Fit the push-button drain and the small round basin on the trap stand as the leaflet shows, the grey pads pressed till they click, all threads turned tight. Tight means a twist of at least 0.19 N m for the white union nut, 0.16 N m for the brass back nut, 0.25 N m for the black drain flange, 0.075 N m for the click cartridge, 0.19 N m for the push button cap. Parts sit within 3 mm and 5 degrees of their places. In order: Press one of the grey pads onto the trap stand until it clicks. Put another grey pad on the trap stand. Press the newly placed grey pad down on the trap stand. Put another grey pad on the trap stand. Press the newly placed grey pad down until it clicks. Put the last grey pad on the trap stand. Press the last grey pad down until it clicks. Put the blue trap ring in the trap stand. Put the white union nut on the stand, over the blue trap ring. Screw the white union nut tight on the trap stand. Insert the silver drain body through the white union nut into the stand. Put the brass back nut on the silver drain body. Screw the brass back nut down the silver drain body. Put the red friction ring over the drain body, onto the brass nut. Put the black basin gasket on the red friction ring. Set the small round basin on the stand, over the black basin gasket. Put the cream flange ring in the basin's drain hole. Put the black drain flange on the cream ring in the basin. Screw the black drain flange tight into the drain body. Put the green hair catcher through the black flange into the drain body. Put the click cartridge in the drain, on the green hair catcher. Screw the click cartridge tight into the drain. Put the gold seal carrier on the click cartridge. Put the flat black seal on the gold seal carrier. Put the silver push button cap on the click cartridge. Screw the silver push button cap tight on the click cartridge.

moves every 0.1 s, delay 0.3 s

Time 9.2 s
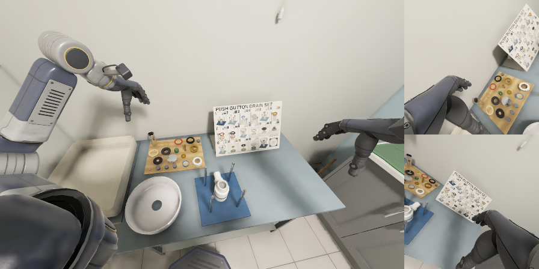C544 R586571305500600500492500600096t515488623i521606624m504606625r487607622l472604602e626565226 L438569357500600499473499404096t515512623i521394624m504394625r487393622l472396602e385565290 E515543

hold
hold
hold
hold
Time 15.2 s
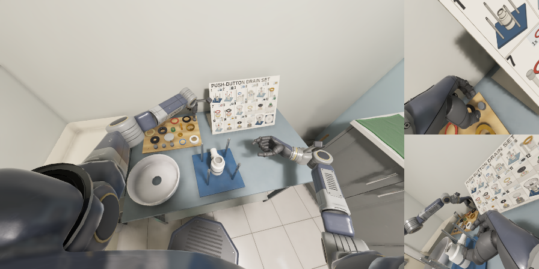C552 R558626329403514480480500598027t515517624i515576625m506544574r490541566l479539560e592619240 L486646407500600499497500400034t515478624i524429625m507429625r490459566l479461559e433587321 E513552

hold
R499499500
hold
hold
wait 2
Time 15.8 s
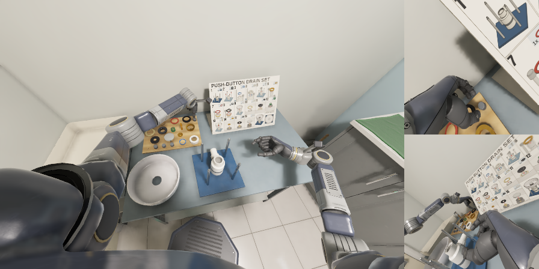C552 R558626329403514480480500598027t515517624i515576625m506544574r490541566l479539560e592619240 L485646407500600500497500400034t515478624i524429625m507429625r490459566l479461559e432587321 E513552

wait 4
L499498498
hold
hold
hold
L499512501
L499524503
L499524502
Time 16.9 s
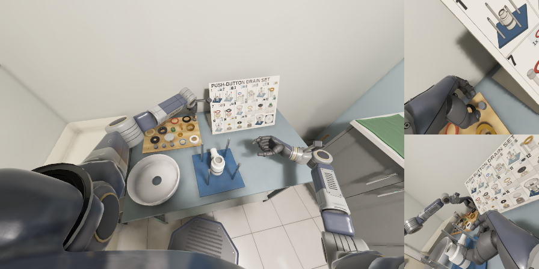C552 R558626330403514480480500598027t515517624i515576625m506544574r490541566l479539560e592619240 L485646407500600500497500400034t515478624i524429625m507429625r490459566l479461559e432587321 E513552

L499517501
L499513499
L500511498
L499509499
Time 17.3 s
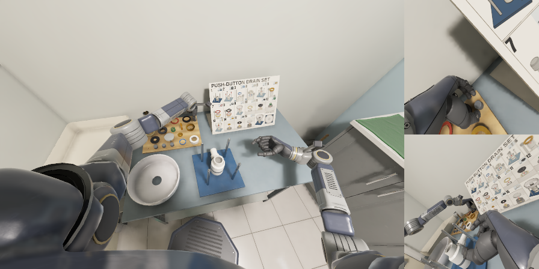C552 R558626329403514480480500598027t515517624i515576625m506544574r490541566l479539560e592619240 L485653408500600499497499400034t515478624i524429625m507429625r490459566l479461559e435590320 E513552

L499508499
L499507498
L499507498500500501500
Lt500495500i500501500m499502500r500500499l500500499
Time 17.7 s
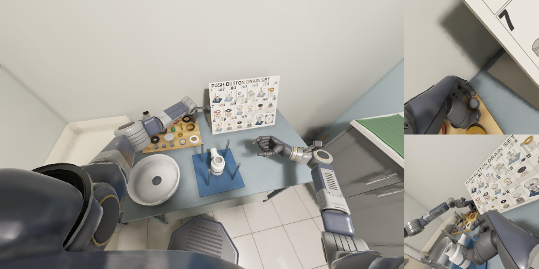C552 R558626330403514480480500598027t515517624i515576625m506544574r490541566l479539560e592619240 L485659409500600500497500400034t515478624i524430625m507429625r490459566l479461559e437592320 E513552

Lt501491499i500504500m499504499r500500497l500500498
L499506498t501488498i500505499m499505499l500500497
L499502499t501489498r500500497
L499498498t501491498i499506499m500504499r500500497l501500497
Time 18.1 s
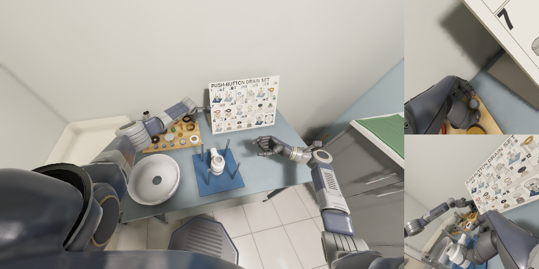C552 R558626330403514480480500598027t515517624i515576625m506544574r490541566l479539560e592619241 L485659410500600500497500400034t515478624i524430625m507429625r490459566l479461559e438592321 E513552

L499497497t501487496i499509498m500507498r500500497
Lt502481493i499512497m500510496r500500497l501499498
Lm500509497r500500497l500500498
Lt502482494i498512497m500509497l500500498
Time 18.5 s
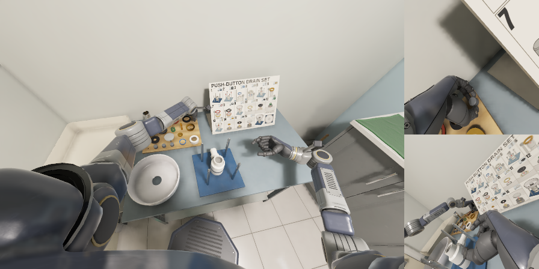C552 R558626330403514480480500598027t515517624i515576625m506544574r490541566l479539560e592619240 L485659409500600500497500400018t516467622i523434624m506434624r490460562l479461556e437592320 E513552

Lt502482493i498512497m500510497r500499497l500500498
Lt502481493i498513497
Lt502480492m500511496l500499499
Li498513496r499499499
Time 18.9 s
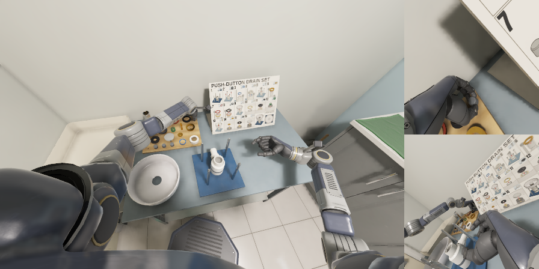C552 R558626330403514480480500598027t515517624i515576625m506544574r490541566l479539560e592619240 L485658409500600500497500400013t516464622i524436624m506437623r491460559l479461553e437592320 E513552

L499496498
L501485494e493494502
L505474486t502479492r500499499l500499499e486492501
L512470471500501500500e481496497
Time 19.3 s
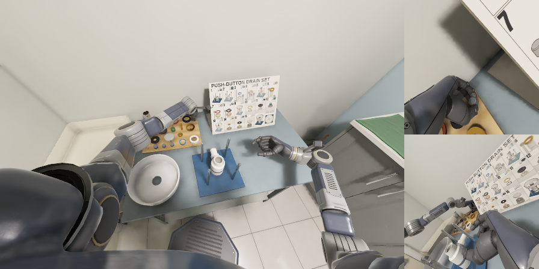C552 R558626329403514480480500598027t515517624i515576625m506544574r490541566l479539560e592619240 L485658409500600500497500400012t516465622i524437625m506438624r490459557l479460552e437592320 E513552

L519470456500502500500e480500494
L522470448499503500500e483501494
L523471447499503500500e489500496
L523471448499503500500e494498499
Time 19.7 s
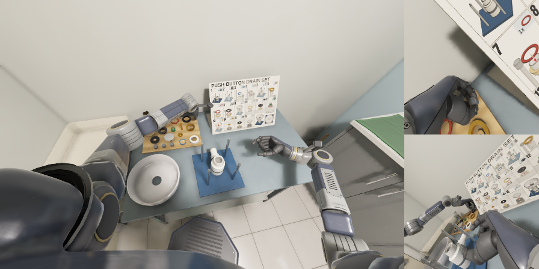C552 R558626329403514480480500598027t515517624i515576625m506544574r490541566l479539560e592619240 L488649402500600501496501400012t516465622i524437625m506438624r490458556l478459551e431590319 E513552

L523471448499503500500e499496502
L522471448499503501500e504496504
L523471447499503501500e510495506
L524470447499502500500e515493508
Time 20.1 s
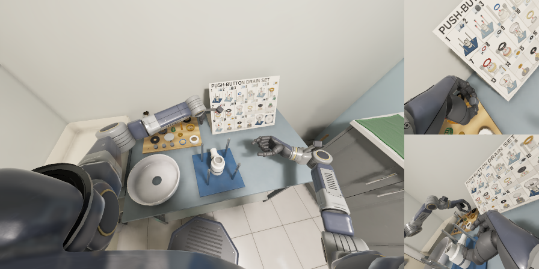C552 R558626330403514480480500598027t515517624i515576625m506544574r490541566l479539560e592619240 L498636380500600501492501400012t516465622i524437625m506438624r490458556l478459551e424590317 E513552

L523470448499502500500e520492510
L523470448499503500500e525491511
L524471447499503500500e532490511
L524473447499503501500e538488511
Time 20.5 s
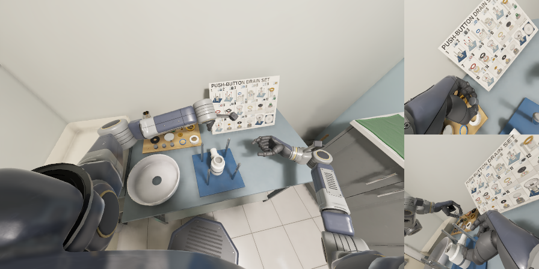C552 R558626330403514480480500598027t515517624i515576625m506544574r490541566l479539560e592619240 L508623357500600501488501401012t516465622i524437625m506438624r490458556l478459551e427588320 E513552

L526476447499504501500e541476513
L529485447499504500500e541459514
L531494448500504500500e544454510
L529505455500504500500e543461503
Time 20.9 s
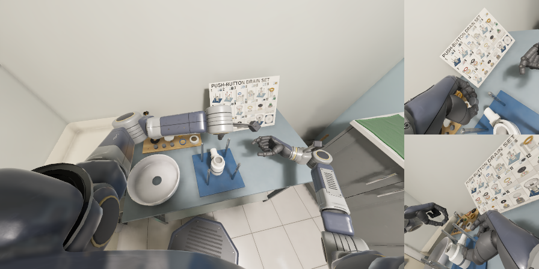C552 R558626330403514480480500598027t515517624i515576625m506544574r490541566l479539560e592619240 L518611335500600500484500401012t516465622i524437625m506438624r490458556l478459551e440584324 E513552

L523512465499504500500e535469498
L512509481e517482499
hold
hold
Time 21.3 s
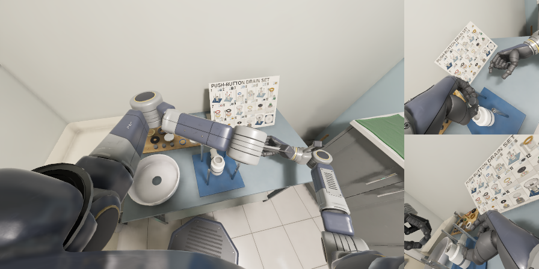C552 R558626330403514480480500598027t515517624i515576625m506544574r490541566l479539560e592619240 L530608313500600501478501402012t516465622i524437625m506438624r490458556l478459551e459566328 E513552

hold
hold
hold
hold
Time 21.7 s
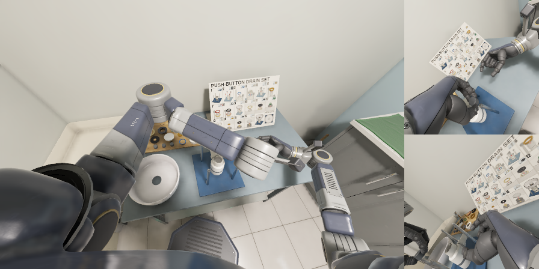C552 R558626330403514480480500598027t515517624i515576625m506544574r490541566l479539560e592619240 L533610308500600500476500403012t516465622i524437625m506438624r490458556l478459551e464561328 E513552

hold
hold
Lt503479492i497514495m500510496r500499500
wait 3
L498508498
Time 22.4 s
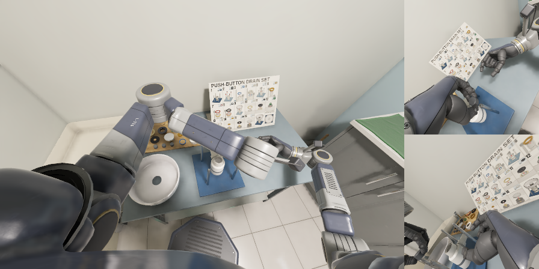C552 R558626330403514480480500598027t515517624i515576625m506544574r490541566l479539560e592619240 L533610308500600500476500403012t516465622i524437625m506438624r490457556l478459551e464561328 E513552

L498516497
L498516498
L498512498
L499507499
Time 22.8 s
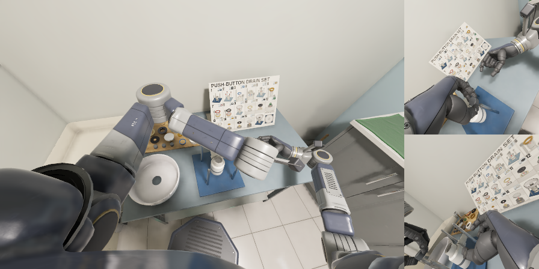C552 R558626330403514480480500598027t515517624i515576625m506544574r490541566l479539560e592619240 L533612308500600500476500403013t517465623i524437625m506438624r490457556l478459551e464562328 E513552

L499502499
hold
hold
L499503499
